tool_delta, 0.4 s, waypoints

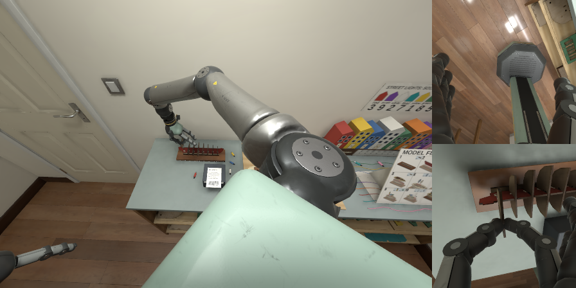R -200 622 557, 16 99 -1, 99 -16 -4, 0, tips 0 -9 144, 23 78 144, 0 5 146, -23 87 141. L -432 465 -14, 0 100 0, 63 0 78, 126, tips 0 76 145, 23 -74 147, 0 -74 147, -23 -74 147. Base. Head -51 49. Camera 767, 0 75 66, 100 0 0

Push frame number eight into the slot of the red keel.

R500498529502500500500t500520489i500500500m500469479r500503499 L500500500 B500500500 E501500
